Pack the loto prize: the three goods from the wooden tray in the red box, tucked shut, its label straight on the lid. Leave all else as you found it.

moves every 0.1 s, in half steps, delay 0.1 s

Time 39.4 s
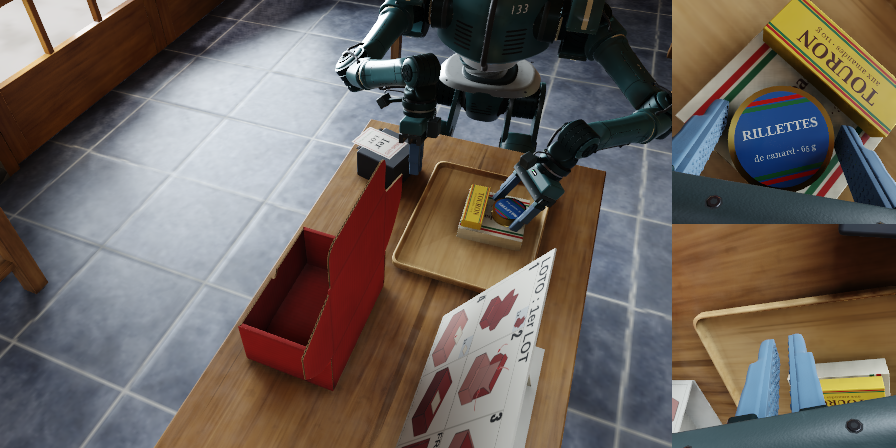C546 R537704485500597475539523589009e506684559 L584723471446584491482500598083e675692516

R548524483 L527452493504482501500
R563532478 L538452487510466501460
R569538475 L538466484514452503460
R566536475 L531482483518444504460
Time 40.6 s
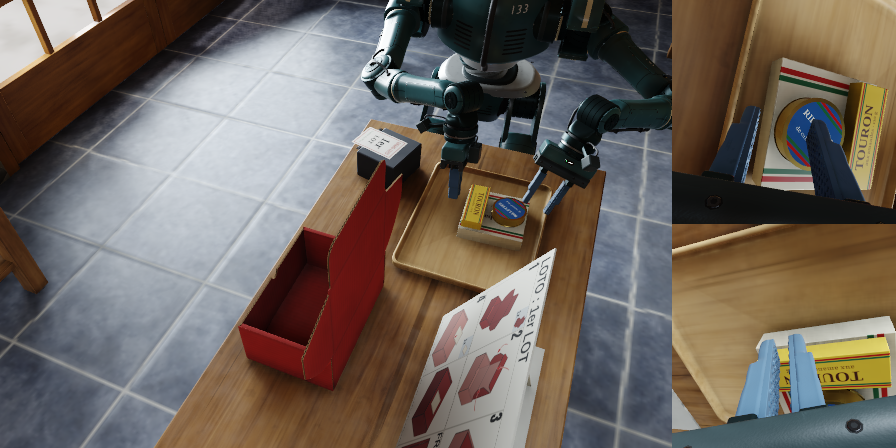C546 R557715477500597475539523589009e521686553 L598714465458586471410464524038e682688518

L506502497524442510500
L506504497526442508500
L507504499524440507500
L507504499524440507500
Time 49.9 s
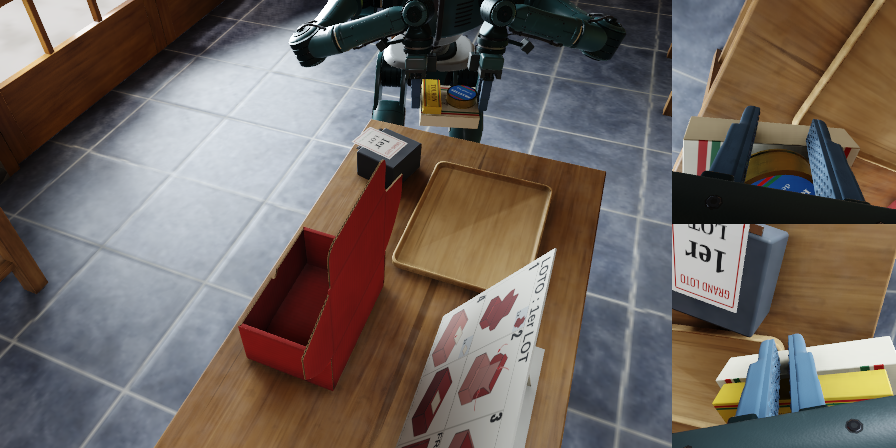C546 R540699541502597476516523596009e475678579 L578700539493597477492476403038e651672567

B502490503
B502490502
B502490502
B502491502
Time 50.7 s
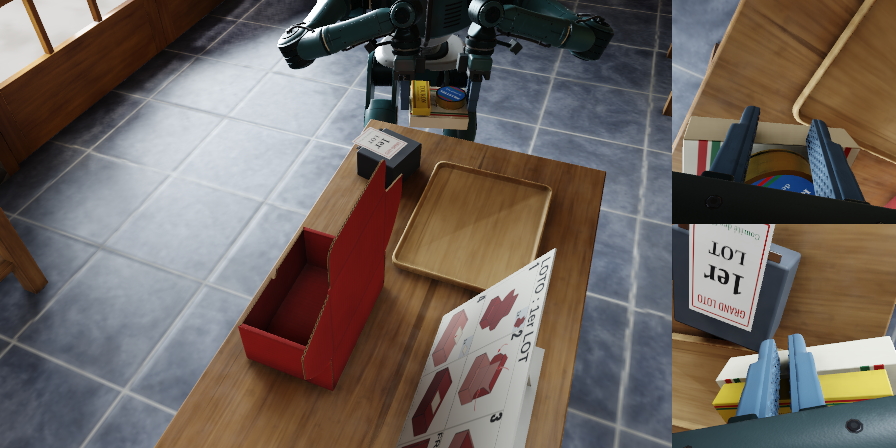C546 R534699540503597476515523596009e469678577 L572700538493597477493476403038e645672567

hold
hold
B500499500
B500498501
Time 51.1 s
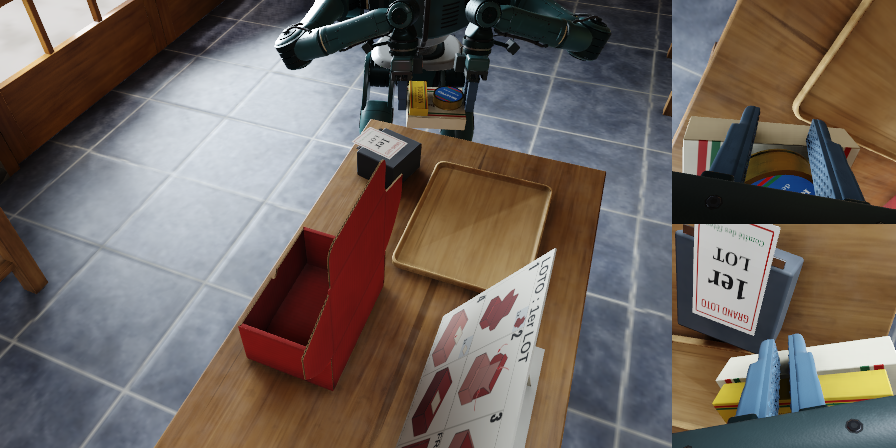C546 R533699540503597476515523596009e468678577 L571700538493597477493476403038e644672567

B501496501
B501494501
B502493502
B502492502
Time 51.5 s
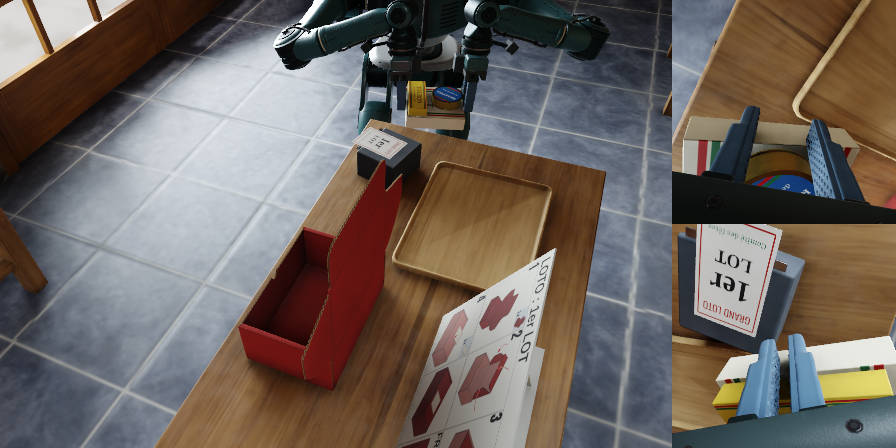C546 R532699540503597476515523596009e466678576 L570700538493597477493476403038e642672567

B502491502
B502490502
B502490503
B502490503
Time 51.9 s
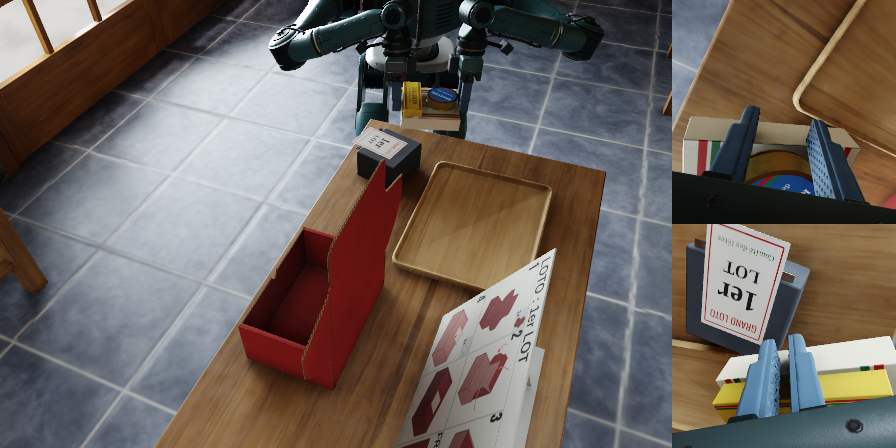C546 R529699539503597476514523596009e463678575 L567700537493597476494476403038e639672567

B502490502
B502490502
B502490502
B502491502
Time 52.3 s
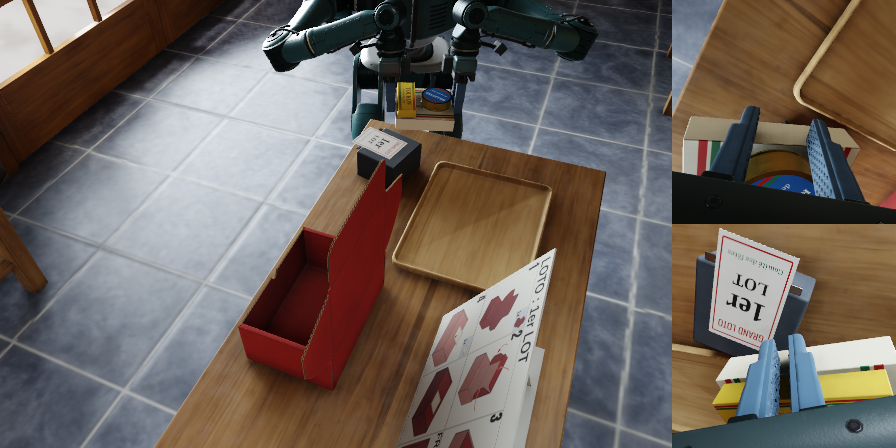C546 R525699538503597476513523596009e459678574 L563700537494597476495476403038e635672567

B502492502
B501494502
B501495501
hold
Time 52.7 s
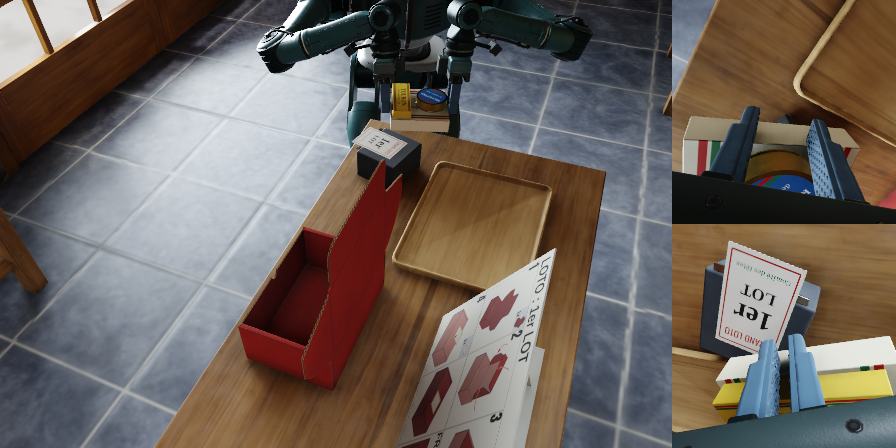C546 R523699537503597476513523596009e457678573 L561700536494597476495476403038e632672567

B501498500
hold
B500498501
B500497501
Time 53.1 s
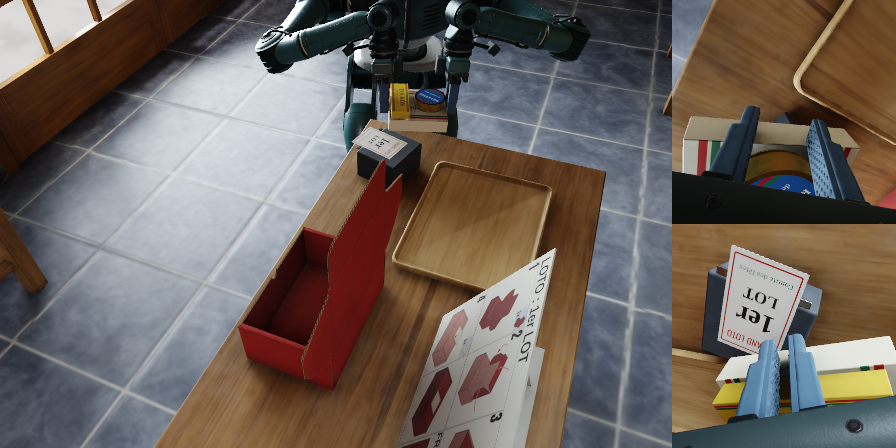C546 R522699537503597476513523596009e456678573 L560700536494597476495476403038e632672567

B501495501
B502494501
B502492502
B502491503
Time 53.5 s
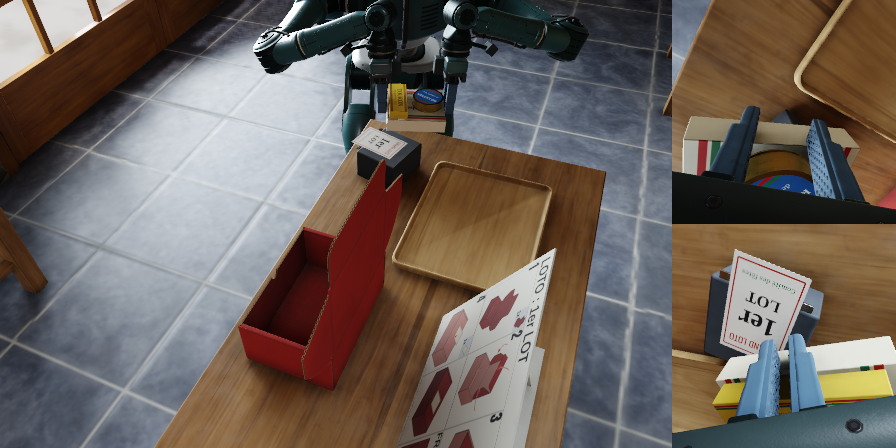C546 R520699537503597476512523596009e454678572 L558700536494597476496476403038e630672567

B502490503
B502490502
B502490502
B502490502
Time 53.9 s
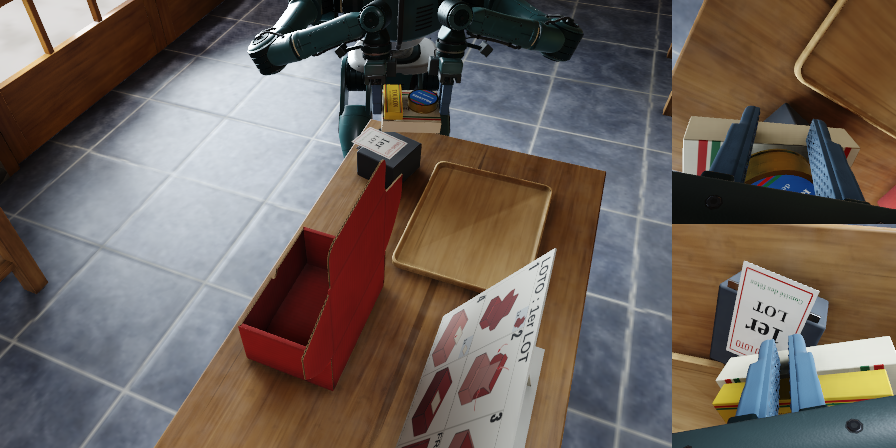C546 R517699536503597476512523597009e450678571 L555700535494597476496476403038e626672567

B502490503
B502490502
B502491502
B502492502
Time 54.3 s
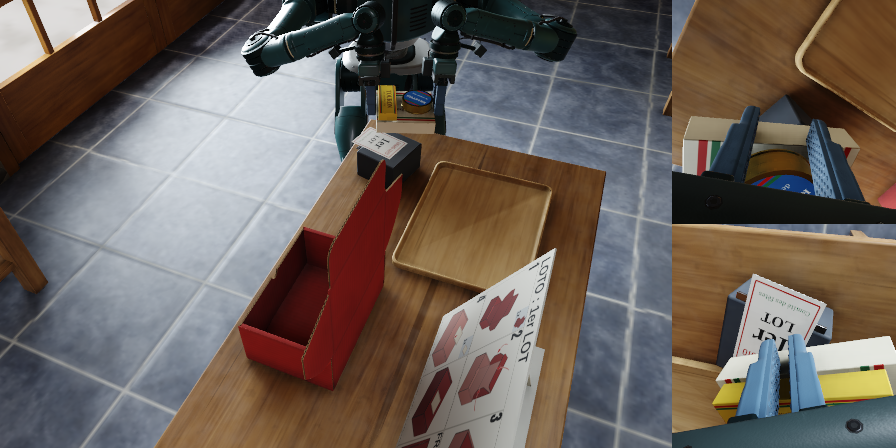C546 R514699535503597476511523597009e447678569 L552700535494597476497476403038e623672567

B501493502
B501494501
hold
B501498501
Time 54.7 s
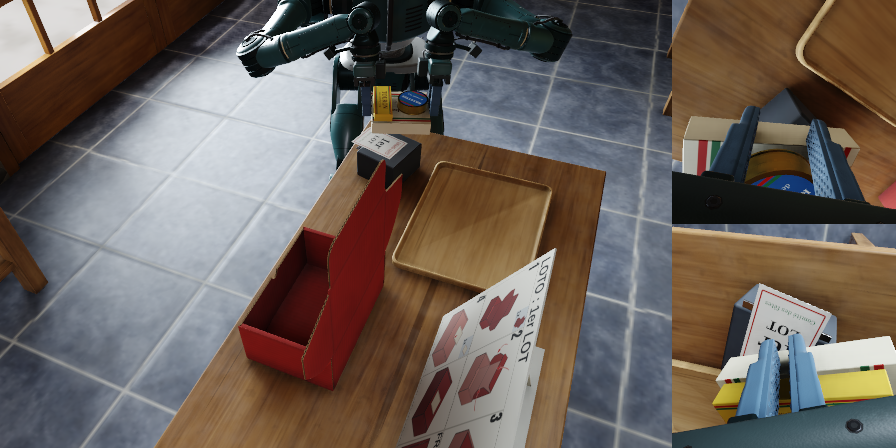C546 R511699535504597476511523597009e444678569 L549700535494597476497476403038e620672567

hold
B500498501
B500497500
B501496501
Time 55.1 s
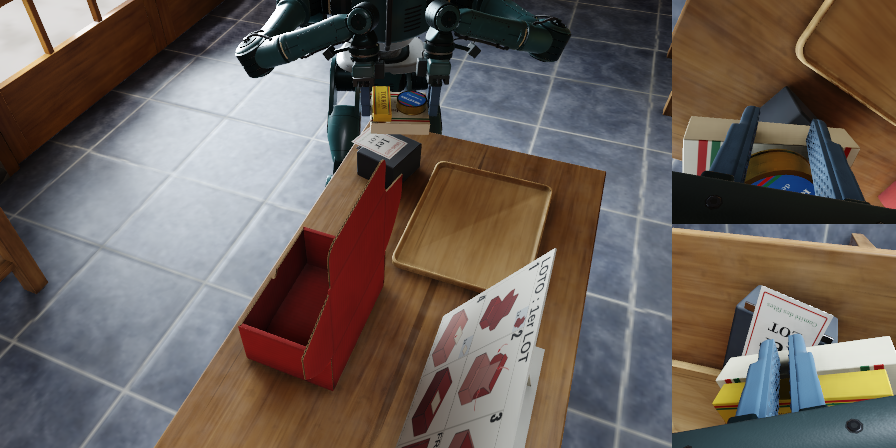C546 R511699535504597476510523597009e444678569 L549700534494597476498476403038e620672567

B502494501
B502493502
B502492502
B502491502
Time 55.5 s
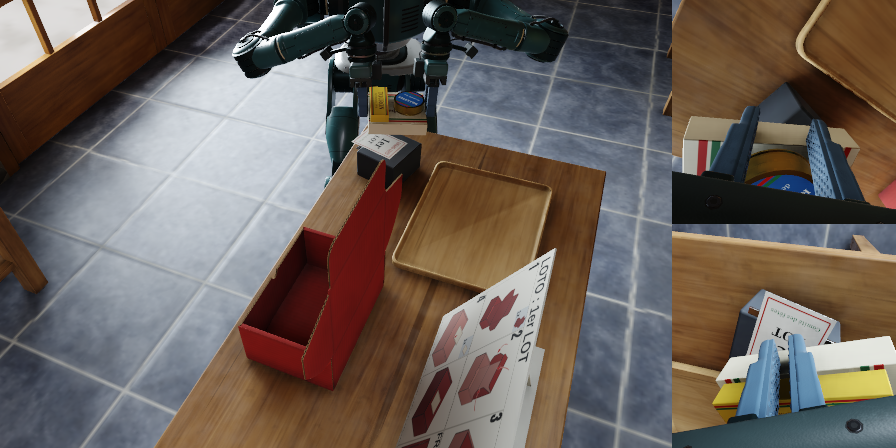C546 R509699534504597476510523597009e442678567 L547700534494597476498476403038e618672567

B502490502
B502489502
B502489503
B502490503
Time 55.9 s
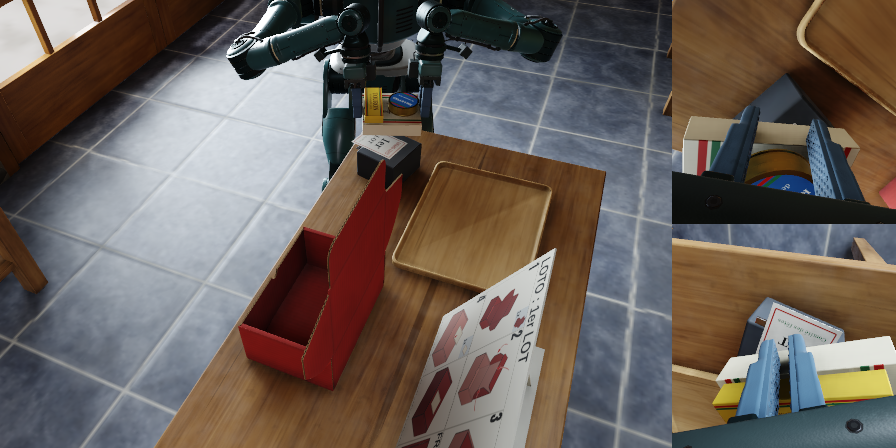C546 R505699533504597476510523597009e438678566 L544700533495597476499476403038e614672567

B502491502
B502491502
B502492502
B501493502
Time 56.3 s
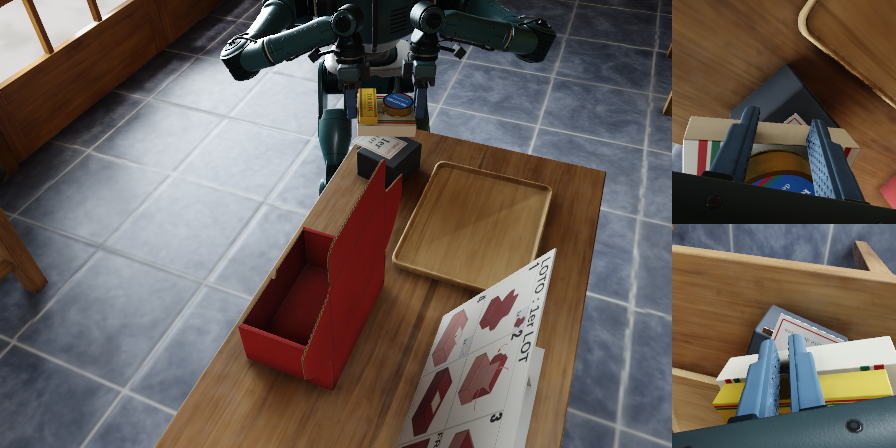C546 R502699532504597476509523597009e435678565 L540700533495597476499476403038e611672566

B501494501
hold
B501498501
hold
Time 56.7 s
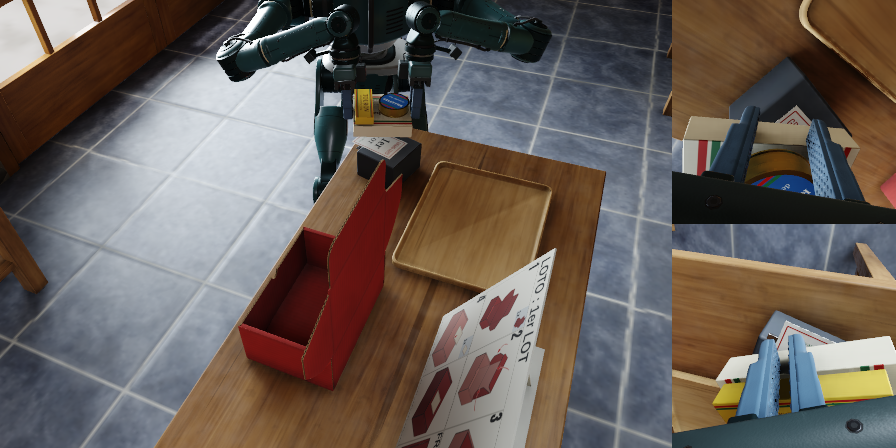C546 R500699532504597476509523597009e433678564 L539700532495597476499476403038e609672566

B500498500
B500497500
B501496501
B501494502
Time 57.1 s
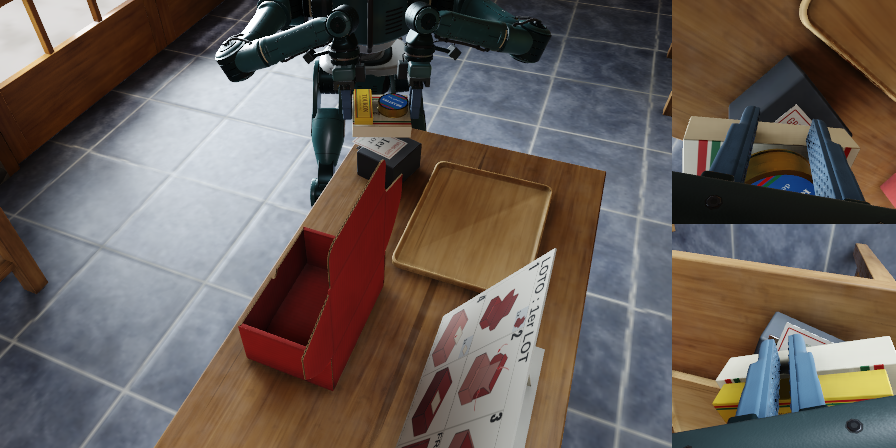C546 R500699532504597476508523597009e432678564 L538700532495597476500476403038e608672566

B502493502
B502492502
B502491502
B502490502
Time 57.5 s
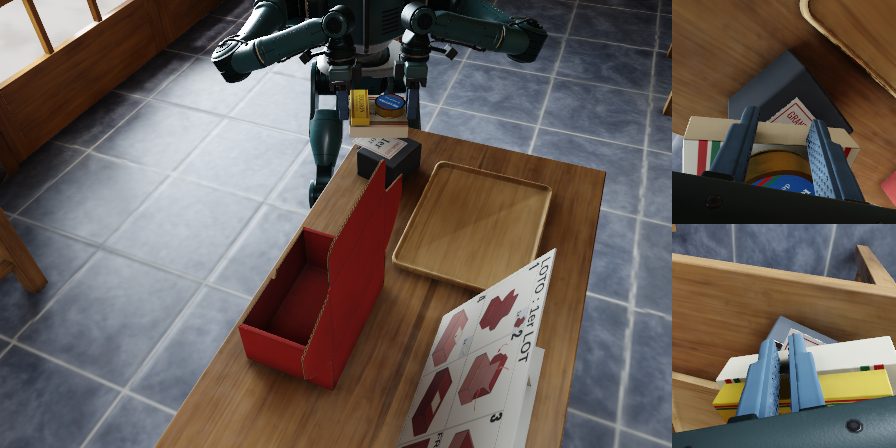C546 R498699531504597476508523597009e429678563 L536700532495597476500476403038e605672566

B502489502
B502489502
B502490503
B502490503
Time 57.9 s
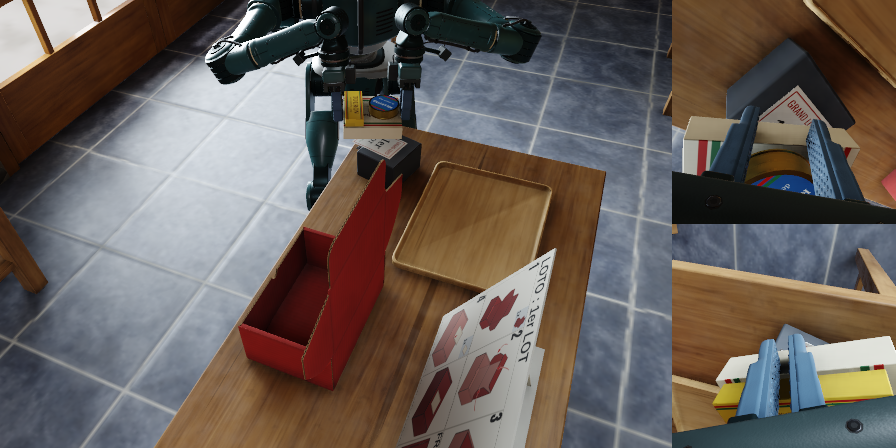C546 R494699530504597476507523597009e425678561 L532700531495597476501476403038e601672566

B502491502
B502491502
B502493502
B501494502
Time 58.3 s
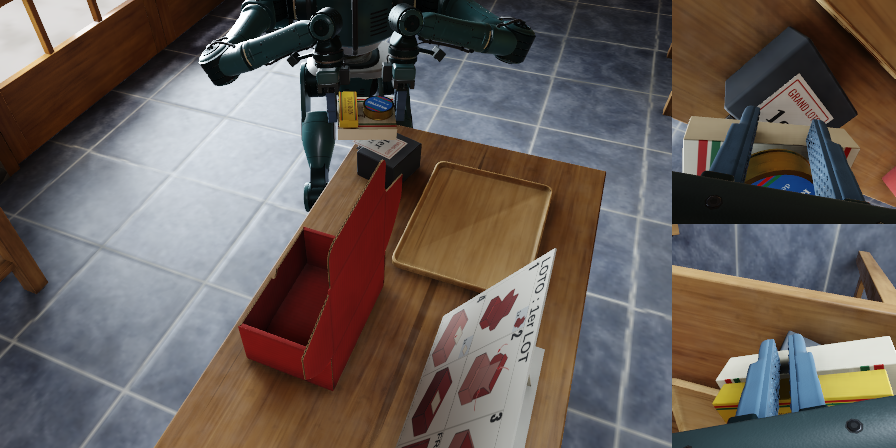C546 R491699529505597476507523597009e422678560 L529700530495597476502476403038e598672566

B501496501
B501497500
hold
B500499500
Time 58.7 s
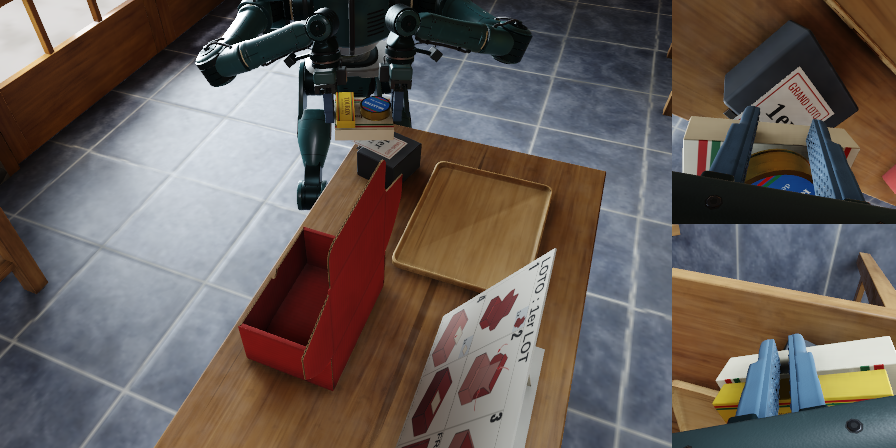C546 R489699529505597476506523597009e421678560 L528700530495597476502476403038e597672566

B500498501
B500496501
B501495501
B502493501
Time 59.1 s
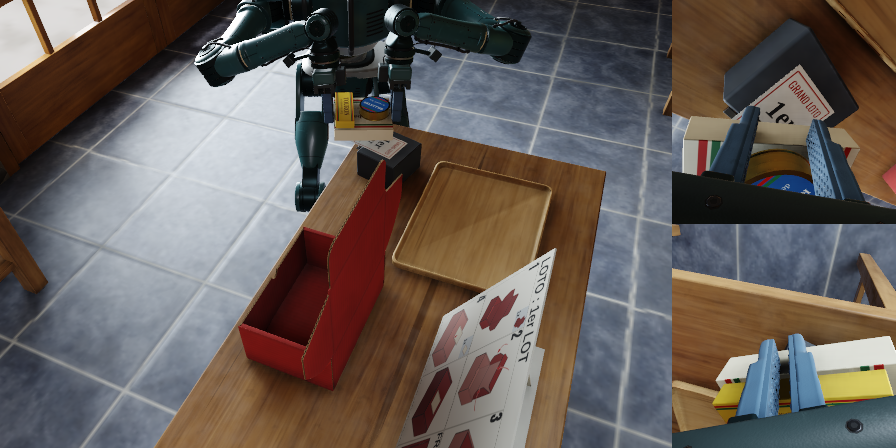C546 R489699529505597476506523597009e420678559 L527700530495597476502476403038e596672566

B502492502
B502491503
B502491503
B502490502
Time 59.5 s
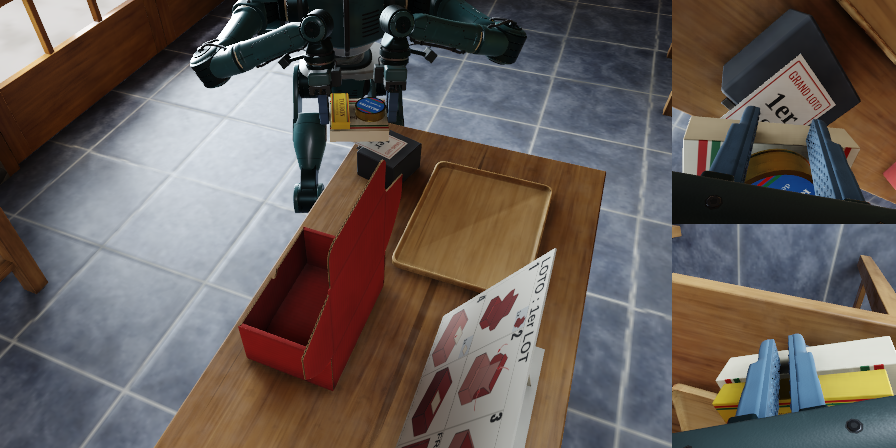C546 R486699528505597476505523597009e417678558 L524700529496597476503476403038e593672565

B502490502
B502489502
B502490503
B502490502
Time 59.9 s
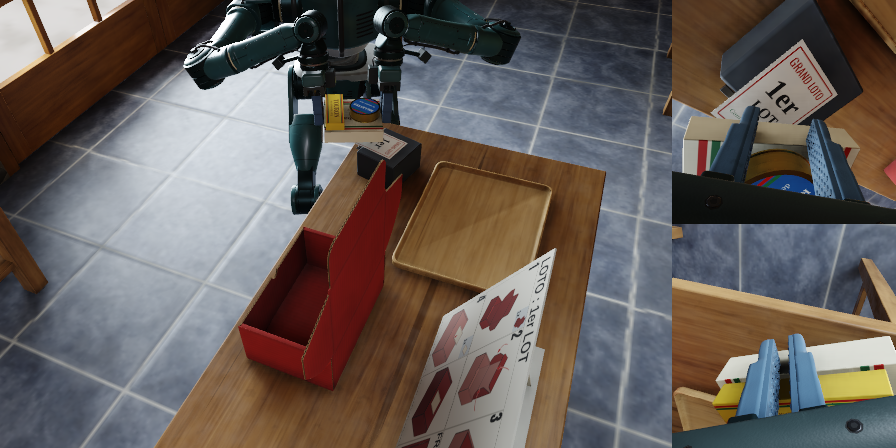C546 R483699527505597476505523597009e413678556 L521700529496597476503476403038e589672565

B502491502
B502492502
B502494502
B501495501
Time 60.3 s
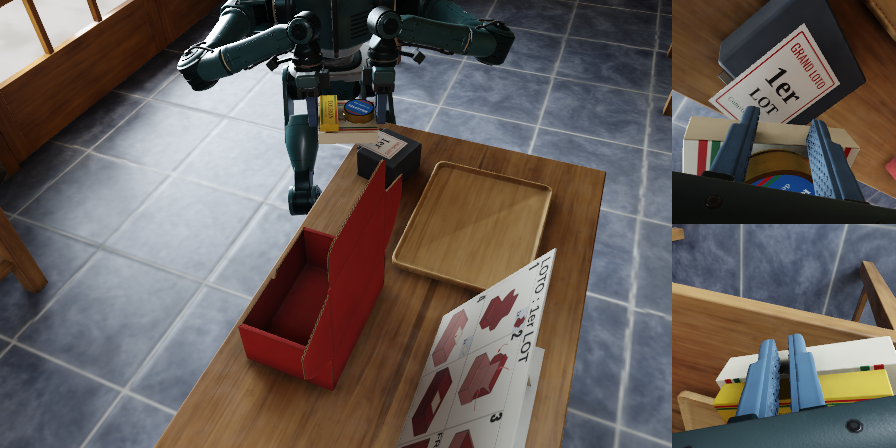C546 R480699526505597476504523597009e411678555 L518700528496597476504476403038e586672565

B500496501
hold
hold
B501499500
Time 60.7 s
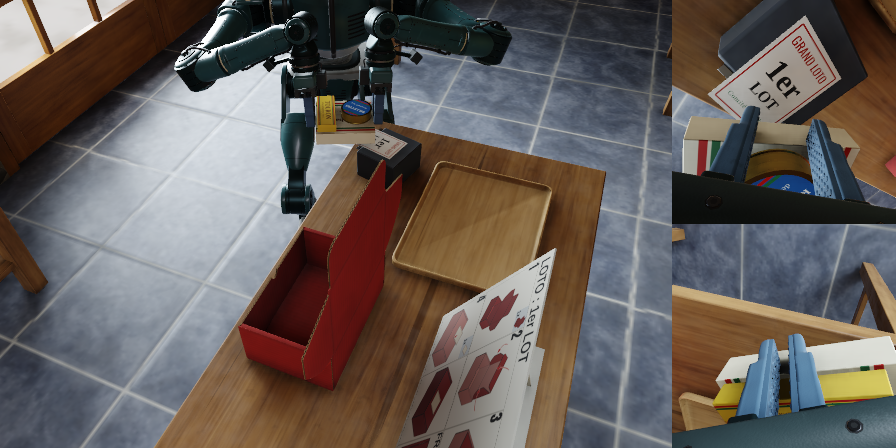C546 R479699526505597476504523597009e410678555 L517700528496597476504476403038e585672565

B501497500
B501495501
B501494502
B502493502
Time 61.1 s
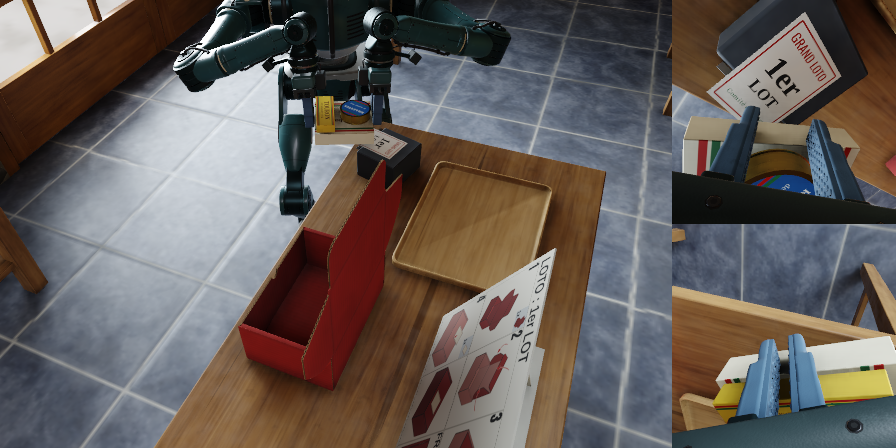C546 R478699525505597476504523597009e408678554 L516700527496597476504476403038e584672565

B502492502
B502490502
B502490502
B502489502
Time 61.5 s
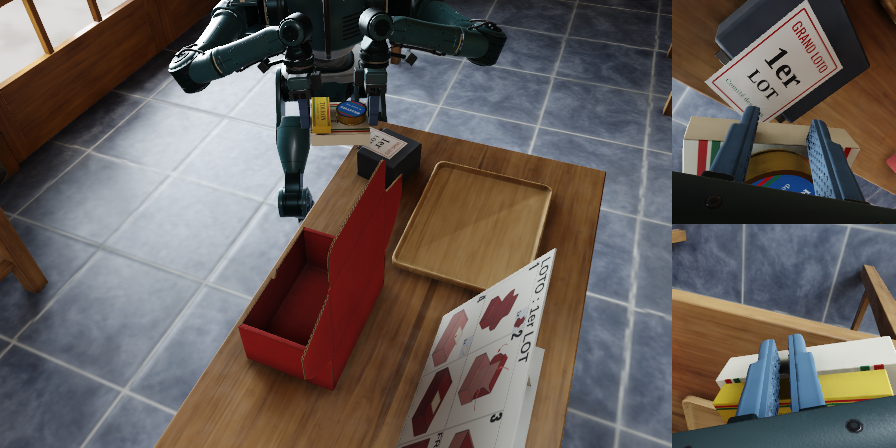C546 R475699524505597476503523597009e405678553 L513700527496597476505476403038e581672564

B502490503
B502490503
B502490502
B502491502
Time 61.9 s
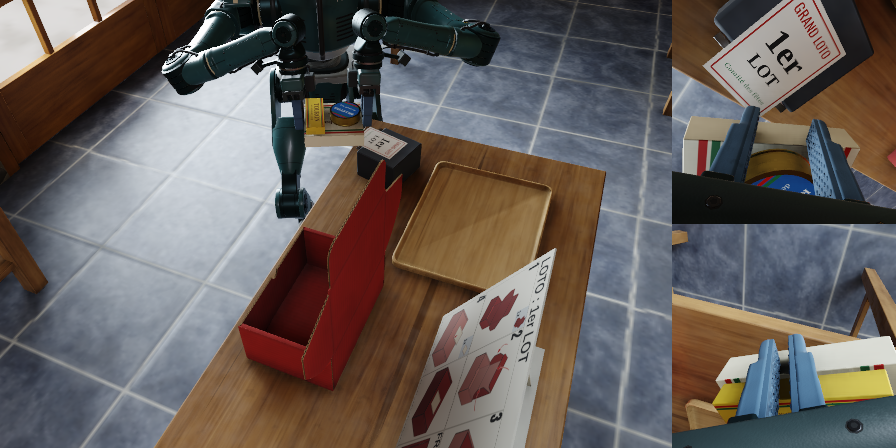C546 R471699523506597476503523597009e402678551 L510700526496597476505476403038e577672564

B502492502
B502493502
B501494501
B501496501
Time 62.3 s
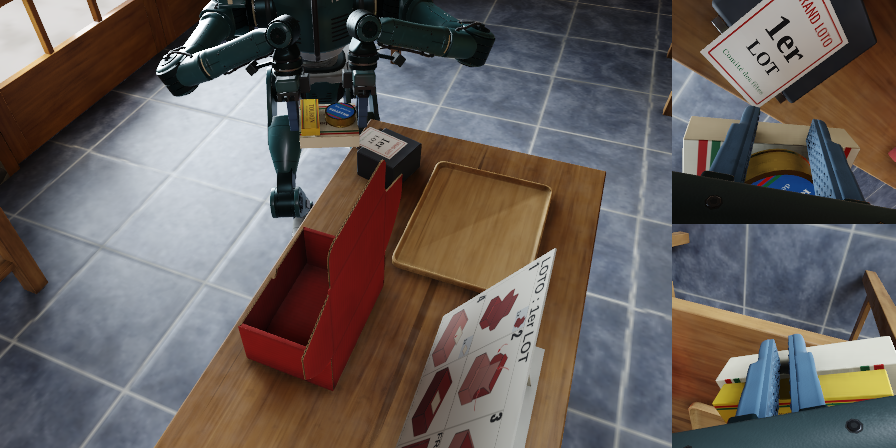C546 R469699522506597477502523597009e399678550 L507700525496597476506476403038e574672564

hold
B500499501
B501496501
B502492502
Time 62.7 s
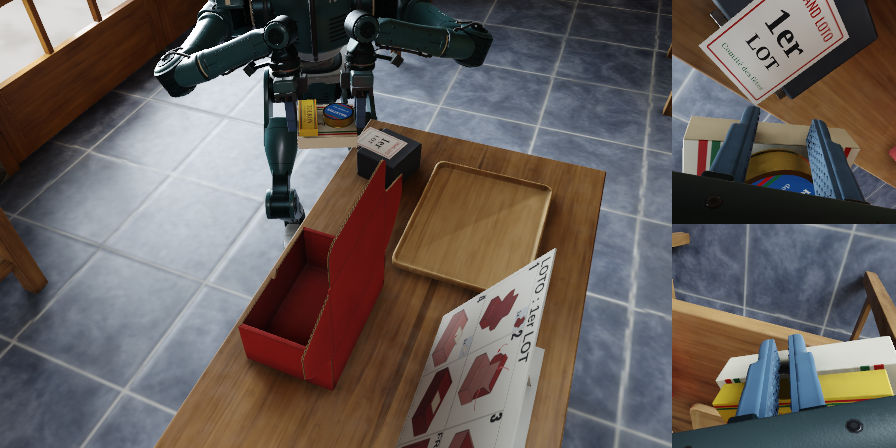C546 R468699522506597477502523597009e398678549 L506700525496597476506476403038e574672564

B503488502
B503486503
B502487503
B502490503
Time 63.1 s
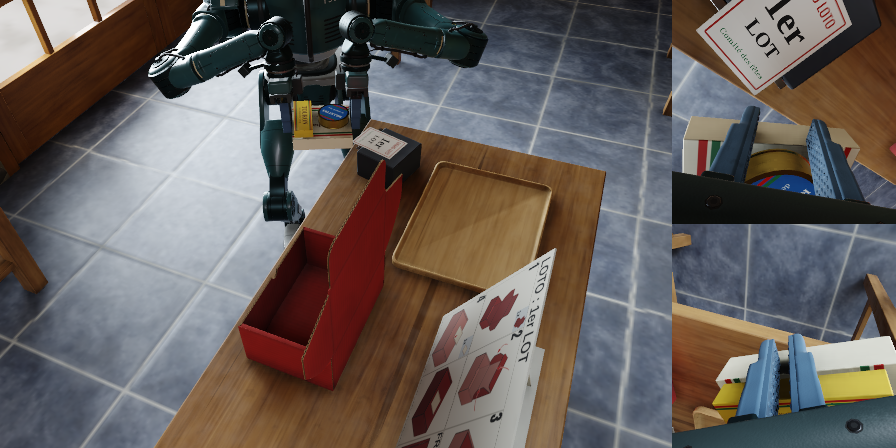C546 R464699520506597477501523597009e394678547 L502700524497597476507476403038e569672563

hold
B501498501
B500499501
B500497502
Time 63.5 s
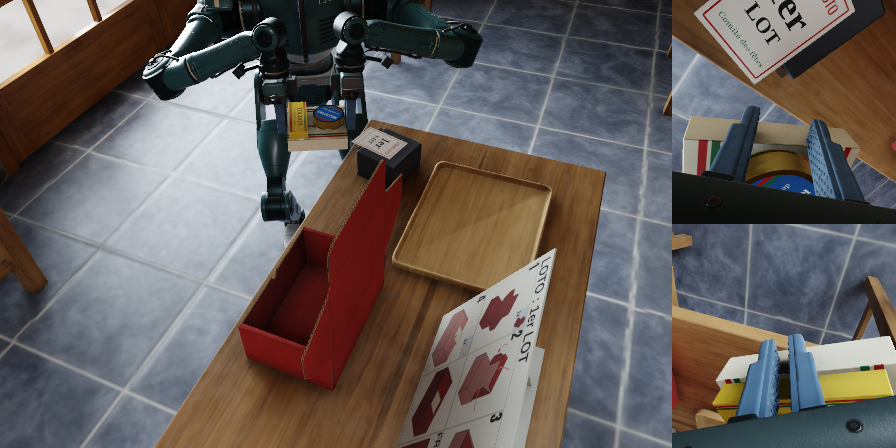C546 R463699520506597477501523597009e393678547 L501700523497597476507476403038e568672563

B501495502
B502494503
B502493505
B502492506
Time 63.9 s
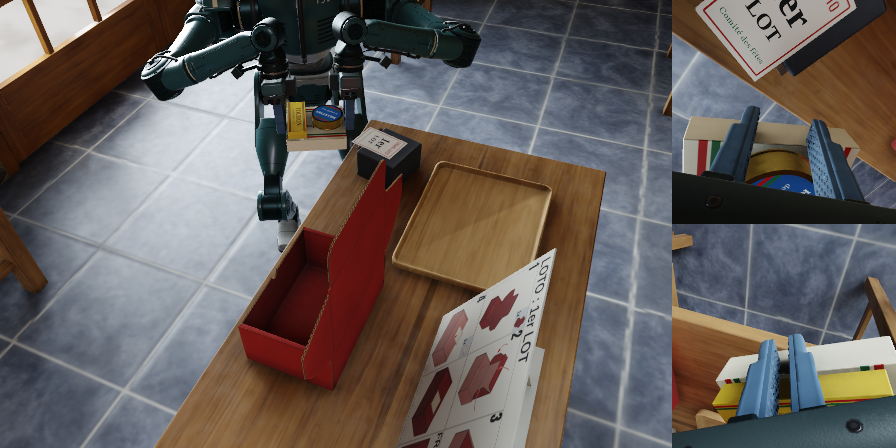C546 R461699519506597477500523597009e391678545 L499700523497597476508476403038e566672563

B502490506
B502490506
B502489506
B503490506
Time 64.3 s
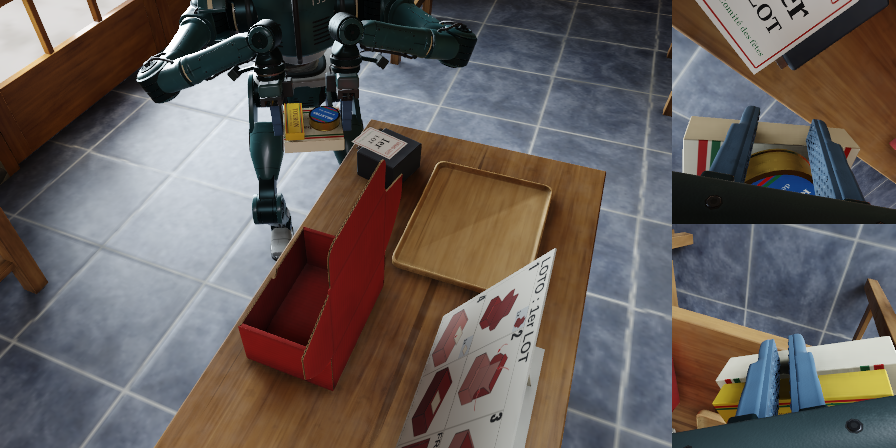C546 R460699518507597477498523597009e389678543 L498700522497597476510476403038e564672564

B503490507
B503490507
B502490506
B502491505
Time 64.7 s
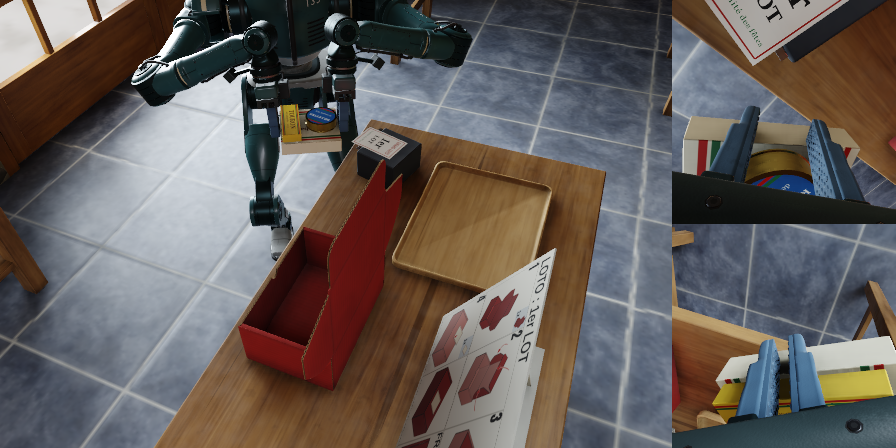C546 R458699516507597477496523597009e387678540 L496700521498597476512476404038e561672564

B502492505
B502493505
B501495503
B501496502
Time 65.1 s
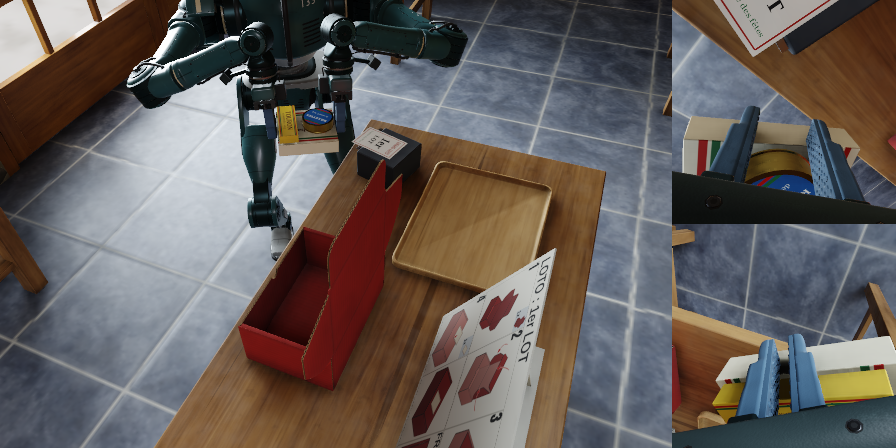C546 R456699515507597477495523597009e385678538 L494700521498597476513476404038e559672564

hold
hold
B500499501
B500498502
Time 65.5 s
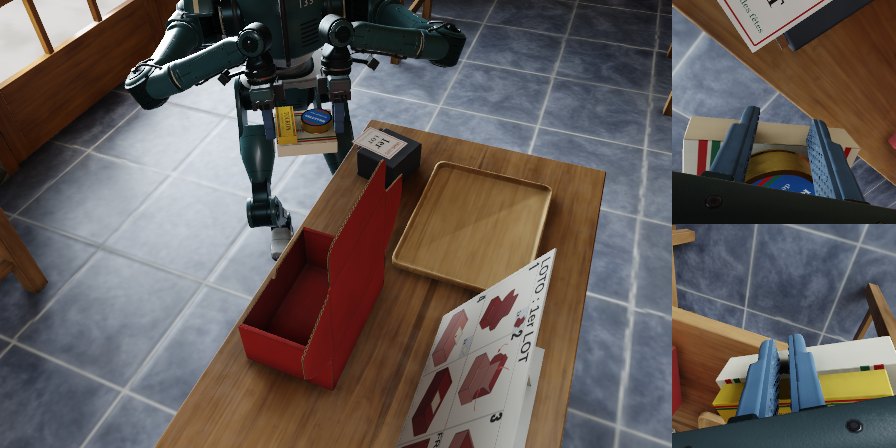C546 R456699515507597477495523597009e385678537 L494700521498597476513476404038e558672564

B501496503
B501494503
B502493504
B502492505
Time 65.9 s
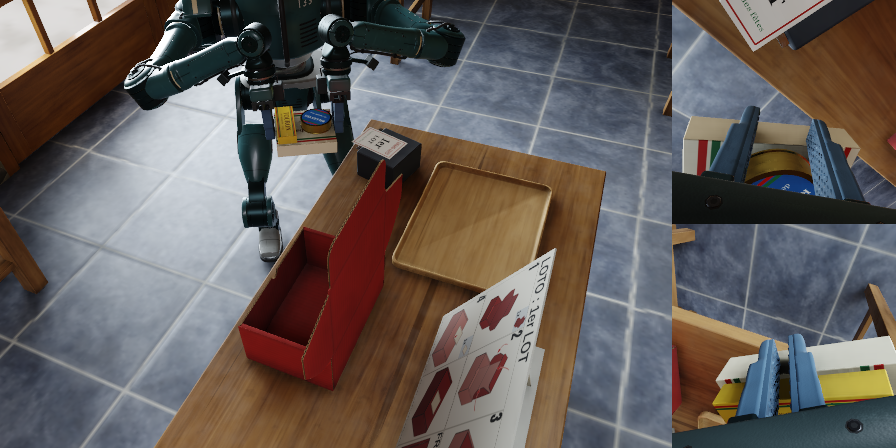C546 R455699514508597477494523597009e383678536 L493700520498597476514476404038e557672565

B502491506
B502490506
B502490506
B503490507
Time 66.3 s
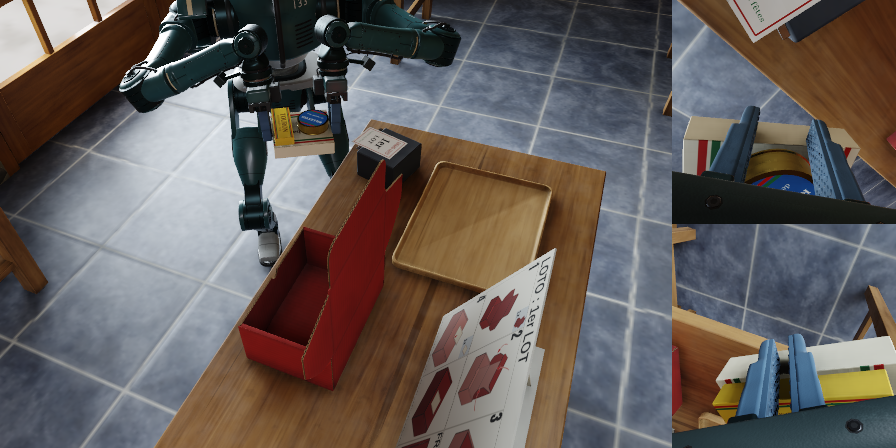C546 R453699513508597477492523597009e381678533 L491700520499597476516476404038e554672565

B503490507
B503490506
B502490506
B502491506
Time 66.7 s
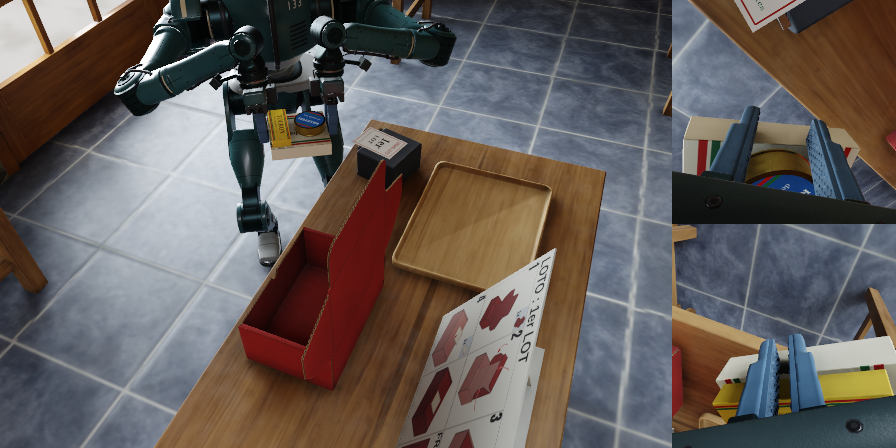C546 R452699511508597477490523597009e379678530 L489700519499597476517476404038e552672565

B502492505
B502493504
B501494503
B501496503
